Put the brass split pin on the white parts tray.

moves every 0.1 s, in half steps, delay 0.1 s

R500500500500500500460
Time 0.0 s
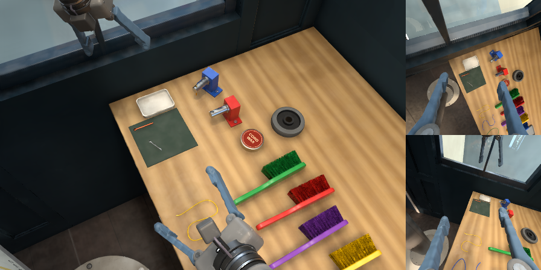C559 R491643302453549573566465566124e520669194 L450634388522595521598479494124e358547357

R506496494496502499460 L499494498
R516492485488504495460 L496482495e490500501
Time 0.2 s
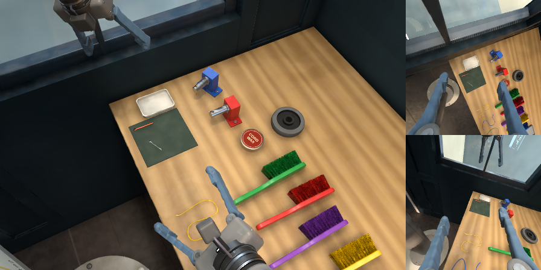C559 R491643302453549573566465566124e520669194 L450634388522595521598479494124e358547357

R530484474477506493500 L495464491e482502503
R539478465467510487460 L492448488e475504506
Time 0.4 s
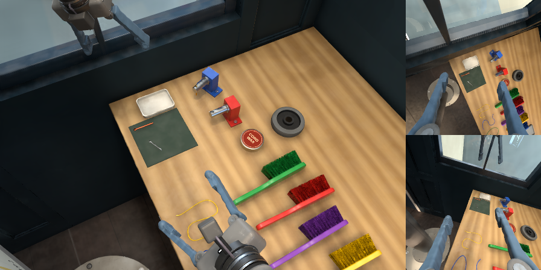C559 R493642300454552572567467567095e522667193 L450632388522595521598479494124e358547357

R545472463459512488472 L491440486e472504504
R544470467457514488500 L491436484e474504504
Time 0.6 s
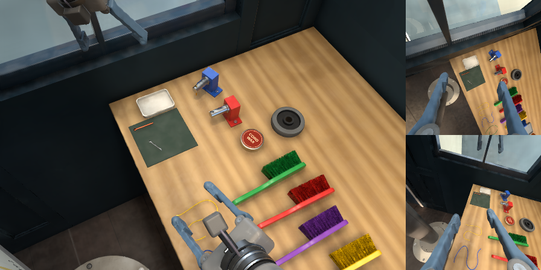C559 R496640297459561567568471568061e526659192 L449627387522595521598479494124e355547357

R539470484456514493500 L488442489e478504505
R532472503456514499500 L486452494e481506506
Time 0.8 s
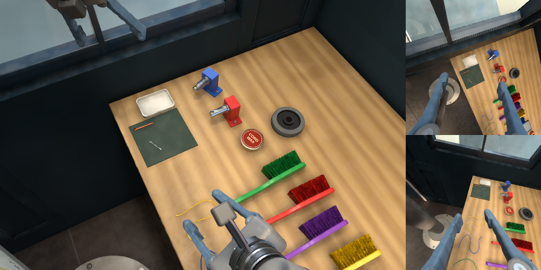C559 R501637294463571560570479568056e532646191 L450622384522595522598479494124e354548357

R523478526462516512500 L484468503
R489500505502500499500e498516501 L490502507500500500500
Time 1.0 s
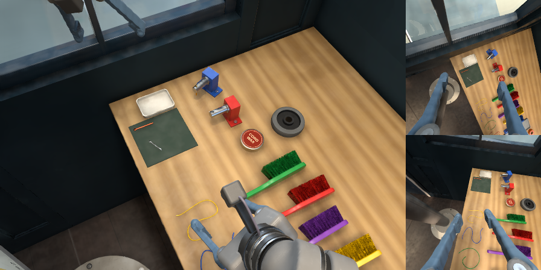C559 R504635294465578551573488568056e536630190 L450619383522595522598479494124e352548358

R480508498517494495500
L491498505499500498500
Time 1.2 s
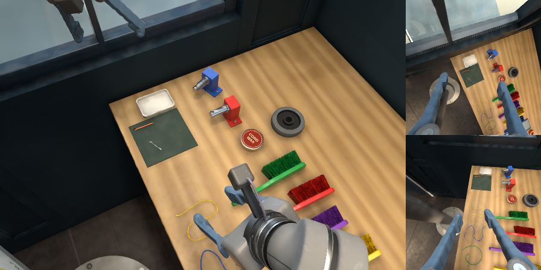C559 R504635294464579550573490568056e537618189 L450619383521595522598480494124e353548357

hold
L490498507
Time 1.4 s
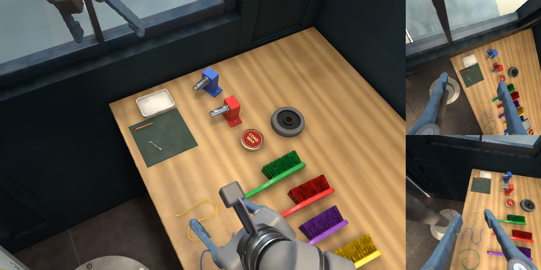C559 R503636294465576554572484568056e536632191 L450619383521595522598479494124e353548357

L494502506
hold
hold
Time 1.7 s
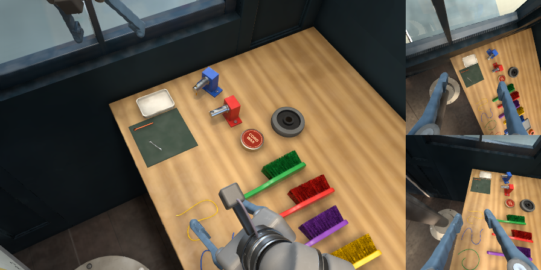C559 R503636294465576555572484568056e536633191 L450619383522595522598479493124e353548357

L494502506
L493502504e503490489
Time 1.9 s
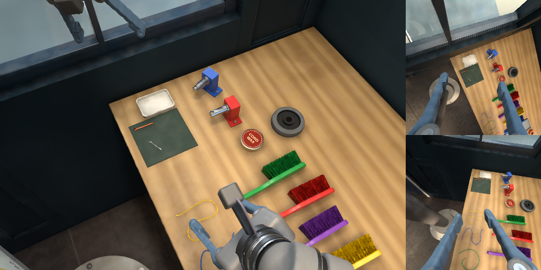C559 R503636294465576554571484568056e536633191 L450619383522595522598479493124e353548357

Le506482479
R495498506 Le507474469
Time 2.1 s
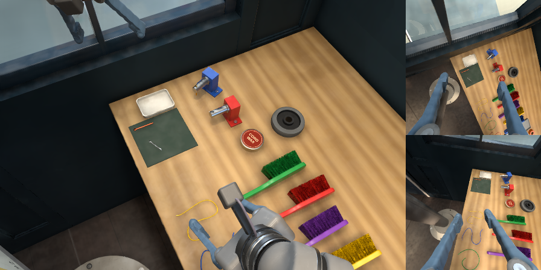C559 R503636294465576554571484568056e536633191 L450619383522595522598479493124e353548357

L494500506
R493500504504498499500 L497506505
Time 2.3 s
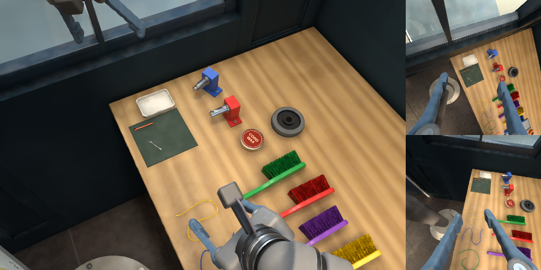C559 R503636294465576554571484568056e536633191 L450619383522595522598479493124e353547357

hold
hold
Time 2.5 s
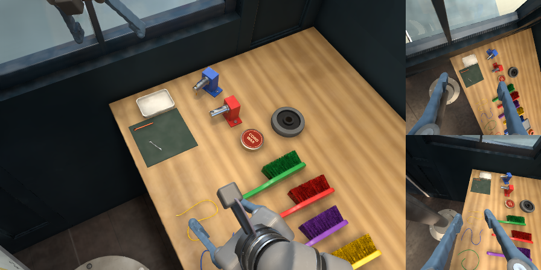C559 R502636294465576555571483568056e536633191 L450620383522595522598479493124e353547357

Le501496496
Le504482480
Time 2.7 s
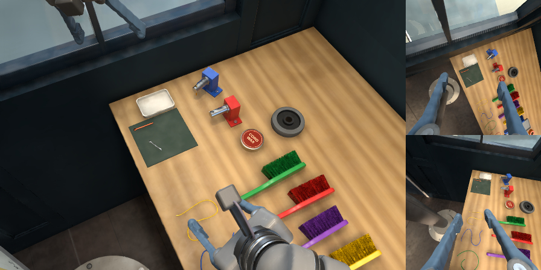C559 R502636294465575556571483568056e536635191 L450620383522595522598479493124e353547357

R497500503 L495500506e511468461
L498500501
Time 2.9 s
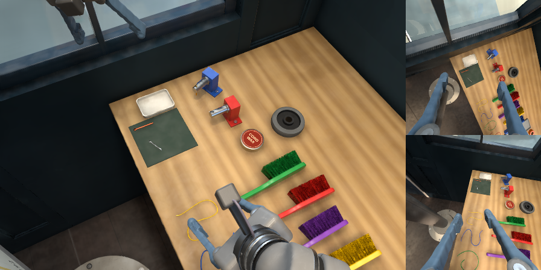C559 R502636294465575555571483568056e536635191 L450620383522595522598479493124e354547357

hold
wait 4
Le505484482
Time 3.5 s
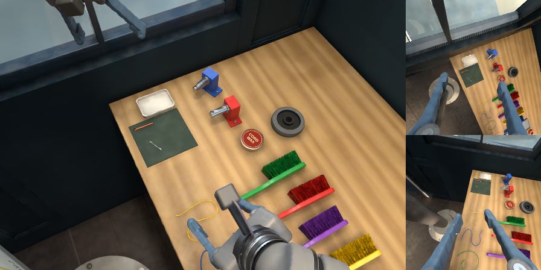C559 R502636294465575555571483568056e536635191 L450620383522595522598479494124e354547357

Le512470465
Le518460449
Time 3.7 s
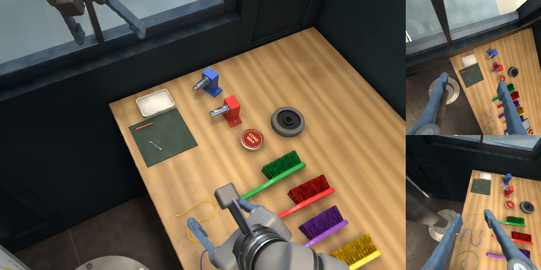C559 R502636295465576555571483568056e536635191 L450621384522595521598479494124e354547356

Le520460448
hold
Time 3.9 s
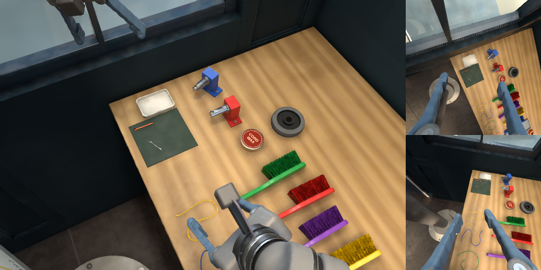C559 R502636294465576555571483569056e536635191 L450620383522595522598479494124e355543352

hold
hold
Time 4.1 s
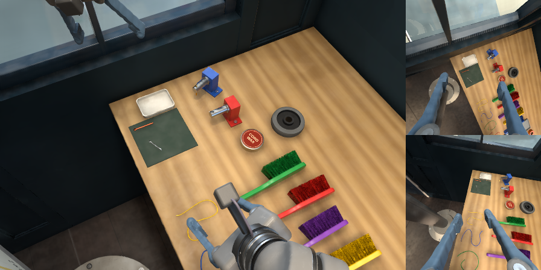C559 R502636294465576555571483569056e536635191 L450620383522595522598479494124e357540348

L500500500
hold
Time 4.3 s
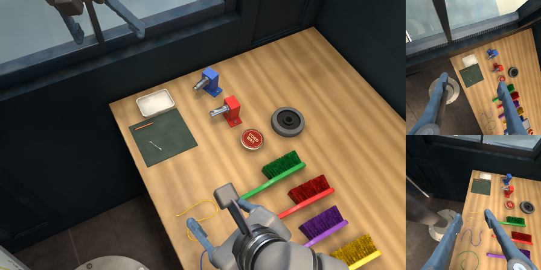C559 R502636294465576555571483568056e536635191 L450620383522595522598479494124e357540348

hold
R503494510492504502500
R507488517487506504500
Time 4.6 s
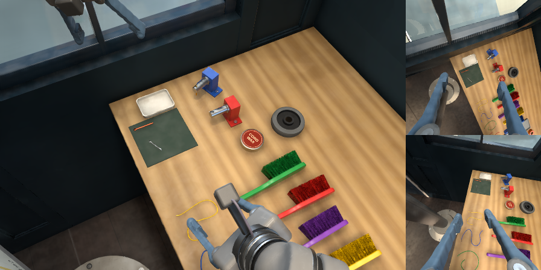C559 R502636294465576555571483568056e536635191 L450620383522595522597479494124e357540348

R509488516489506504500
hold
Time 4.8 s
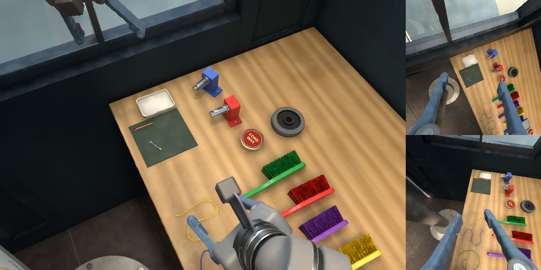C559 R502635296465577553572486568056e537628191 L450620383522595522598479494124e357540348

hold
hold
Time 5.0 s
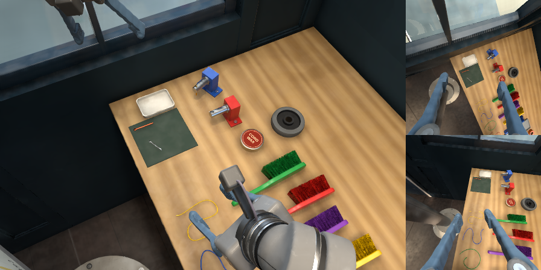C559 R503634296465578551573488567056e537623190 L450620383522595522598479494124e357540348

R500500500500500500500
hold
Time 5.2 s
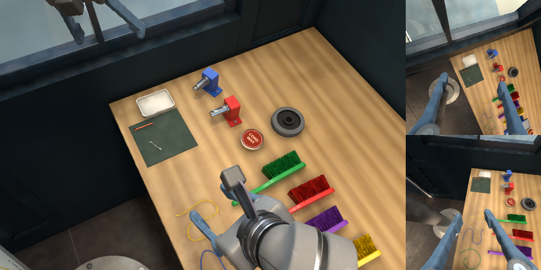C559 R503634297465578552573488567056e537623190 L450620383522595522598479494124e357540348

R499500504499502503500
R501496523493508511500
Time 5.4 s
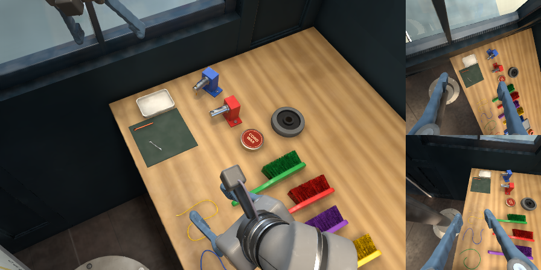C559 R503634296465578552573488567056e537623190 L450620383522595522598479494124e357540348

R506494546486514523500
R507496563490520535500
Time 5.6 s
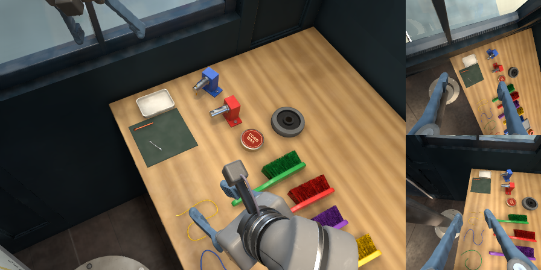C559 R503634299463578551575492566056e537619190 L450620383522595522598479494124e357540348

R505502570498522540500
R502508566507520544500
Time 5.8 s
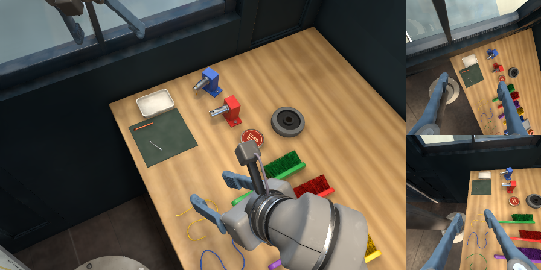C559 R503634304458576550579503561056e536602189 L450620383522595522598479494124e357540348

R499512557514518544500
R498514547518518545500
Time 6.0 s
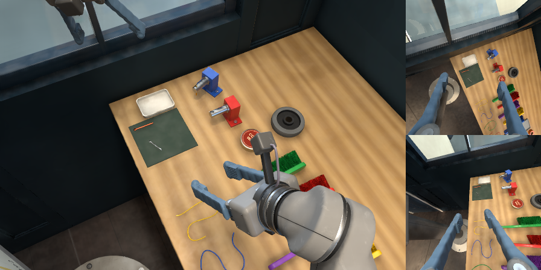C559 R503634310452569554581512557056e536598191 L450620383522595522598479494124e357540348

R499516536521518542500
R499520530523520541500
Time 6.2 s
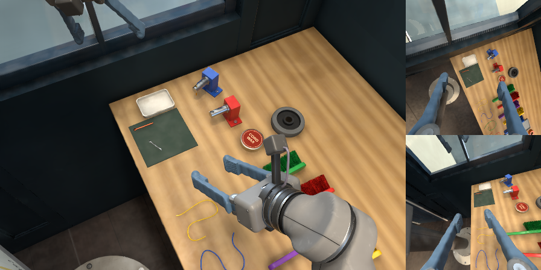C559 R503636314446559560582520554056e537602192 L450620383522595522598479494124e357540348

R496522526523520539500e492634480
R496524526521522540500e484630482
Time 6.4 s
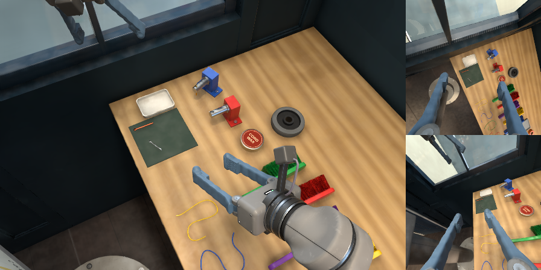C559 R503637316443548567582527551056e537612190 L450620383522595522597479494124e357540348

R496526528519522540500
R495528531518524538500
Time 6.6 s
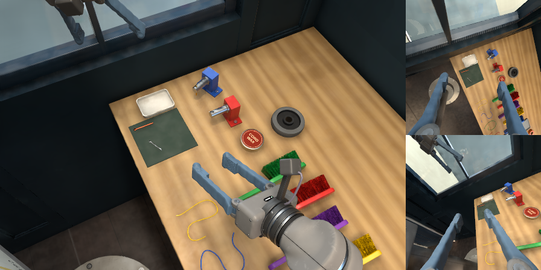C559 R503640318443537573582534547056e536624188 L450620383522595522597479494124e357540348

R494532535516524539500
R491536540512526540500
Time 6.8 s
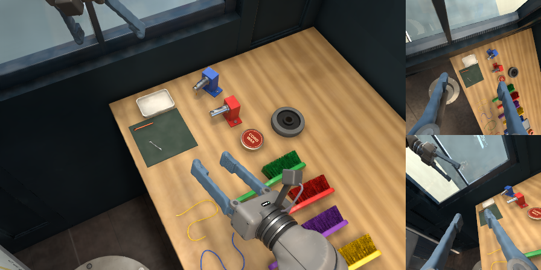C559 R502642321444526579580541543056e534633187 L450620383522595522597479494124e357540348

R491540545510528539500
R489542552508528539500
